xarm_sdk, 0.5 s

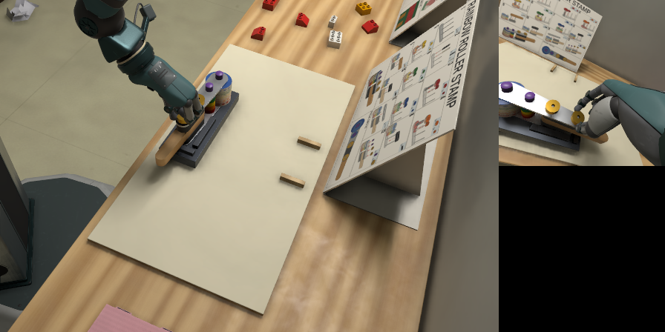R 383 -163 106, 18 16 -97, 66 -75 0, 6, tips 3 32 123, 23 62 125, 7 45 70. Base. Camera 289 -805 763, 22 59 -78, 97 -24 10
arm.set_servo_cartesian([382.5, -162.7, 105.6, -180.0, -14.0, 41.1])
arm.set_gripper_position(55)
arm.move_thumb(3.1, 32.3, 123.1)
arm.move_index(22.8, 62.3, 125.5)
arm.move_middle(6.6, 44.7, 70.4)
base.move(0.0, 0.0, 0.0)

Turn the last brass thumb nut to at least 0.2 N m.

arm.set_servo_cartesian([381.7, -163.3, 105.8, -179.9, -14.0, 40.9])
arm.set_gripper_position(134)
arm.move_thumb(17.3, 25.2, 123.7)
arm.move_index(14.3, 69.1, 125.3)
arm.move_middle(6.7, 44.7, 69.8)
